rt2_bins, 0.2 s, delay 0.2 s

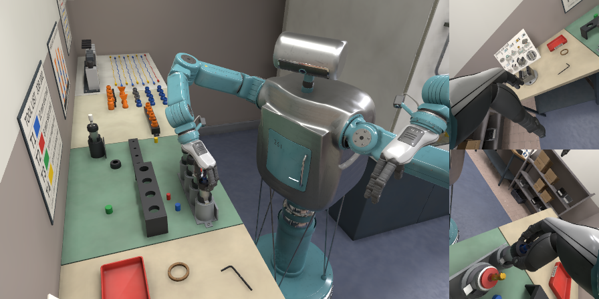R 499 -30 988, 0 -1 -100, -2 100 -1, 34, tips 15 23 124, 25 71 125, 6 71 125. L 339 411 1181, 0 0 -100, -100 0 0, 96, tips 15 12 123, 21 -106 124, 4 -106 125. Base. Camera 980 618 1604, -56 -65 -52, -77 63 4

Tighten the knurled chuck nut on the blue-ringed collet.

0 127 128 128 128 128 85 205 128 128 128 128 128 128 128 128 128 128 128 128 128 128 128 0 128 128 128 128 128 128 128 128 128 128 128 128
